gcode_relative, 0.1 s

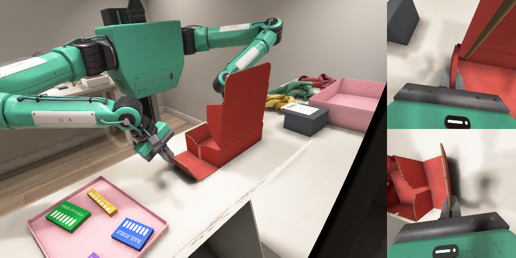R 492 -204 813, 14 42 -90, 4 -91 -42, 3. L 556 121 814, 63 0 -78, -1 -100 0, 9. Base. Camera 940 -463 1184, -69 55 -46, 66 75 -9

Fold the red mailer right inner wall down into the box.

T1 G91 G1 X0.0 Y0.0 Z0.0 A0.0 B0.0 C0.0 S0.0
T2 G91 G1 X0.0 Y0.0 Z0.0 A0.0 B0.0 C0.0 S0.3
